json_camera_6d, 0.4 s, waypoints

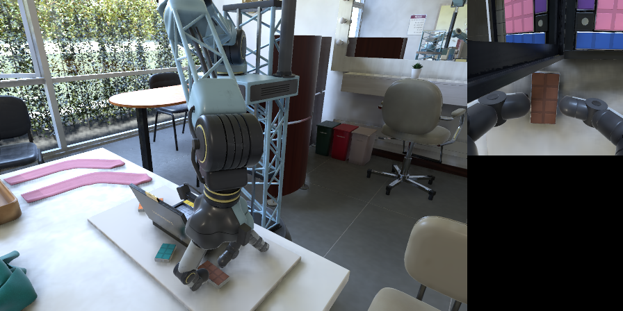R -39 221 551, -11 87 48, 68 -28 67, 30, tips 0 -28 158, 30 124 157, 0 25 160, -30 119 162. Base. Camera 438, 1 -92 -38
{"arm": {"position": [-0.039, 0.221, 0.551], "rotation": [-0.721, -0.400, 0.565, 0.684, -0.281, 0.674], "gripper": 0.030, "thumb": [0.000, -0.028, 0.158], "index": [0.030, 0.124, 0.157], "middle": [0.000, 0.025, 0.160], "ring": [-0.030, 0.119, 0.162]}, "base": [0.000, 0.000, 0.000]}

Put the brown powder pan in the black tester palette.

{"arm": {"position": [-0.040, 0.224, 0.552], "rotation": [-0.721, -0.399, 0.566, 0.684, -0.279, 0.674], "gripper": 0.019, "thumb": [0.000, -0.022, 0.158], "index": [0.030, 0.125, 0.158], "middle": [0.000, 0.018, 0.160], "ring": [-0.030, 0.125, 0.157]}, "base": [0.000, 0.000, 0.000]}
